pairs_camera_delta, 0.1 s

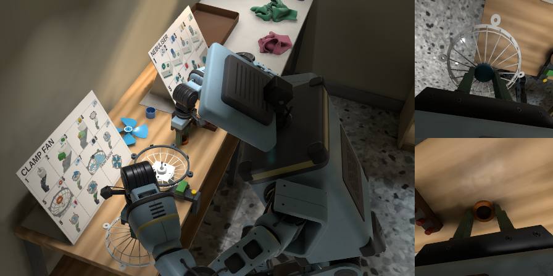R -95 0 1875, -8 73 68, -49 57 -66, 46. L -188 247 1338, -8 73 68, 34 -62 70, 39. Base. Camera 1303, 8 -73 -68

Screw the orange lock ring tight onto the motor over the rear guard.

R: position x=+0 y=-13 z=-23 rotation rx=+0.3 ry=-2.5 rz=-2.3 grip=-10 | L: position x=+0 y=+0 z=+0 grip=-39 | base forward=+0 left=+0 turn_left=+0.0
